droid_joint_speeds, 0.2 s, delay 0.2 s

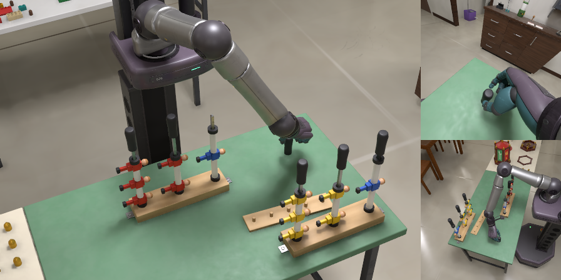R joints -8 72 28 91 24 35 -94, 351 319 68, -37 -7 -93, -17 98 0, 22, tips 15 21 124, 15 72 126, 6 44 74, -10 41 65, -21 39 59. Torso joints 804. Base. Camera 1647 -479 1464, -68 28 -68, 41 91 -4

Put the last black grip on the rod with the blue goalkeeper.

[0.00, 0.00, 0.00, 0.00, 0.00, 0.00, 0.00, 0.87, 0.000, 0.009, 0.000, 0.000, -0.014, 0.000, 0.000, 0.000, 0.000, 0.000, 0.000, 0.000, 0.000, 0.000, 0.000, 0.000, 0.000, 0.000, 0.00]
